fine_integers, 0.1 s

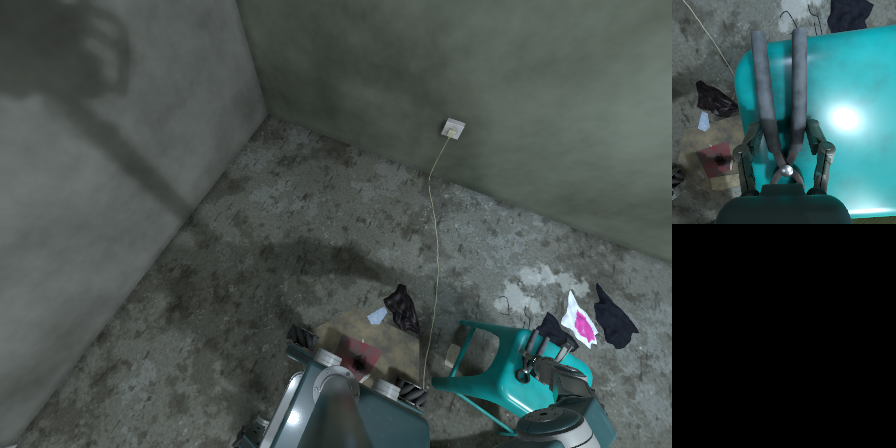R 476 466 -18, 7 33 -94, 97 -23 -1, 45. Base. Head 115 65. Camera -83 212 980, -18 38 -91, 91 42 0
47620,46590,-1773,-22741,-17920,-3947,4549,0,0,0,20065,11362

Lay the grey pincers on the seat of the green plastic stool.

47599,46591,-1840,-22774,-17957,-3933,3578,-2,-6,0,20063,11362
